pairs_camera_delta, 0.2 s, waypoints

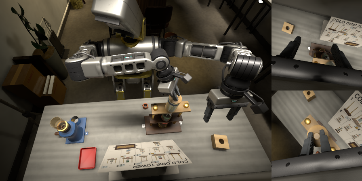R 179 24 594, 47 62 62, -43 78 -46, 16. L 303 99 495, 4 78 63, -100 8 -3, 78. Base. Camera 1705, -2 -52 -86

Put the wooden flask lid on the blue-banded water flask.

R: position x=+0 y=+1 z=+2 grip=+24 | L: position x=+0 y=+0 z=+0 | base forward=+0 left=+0 turn_left=+0.0
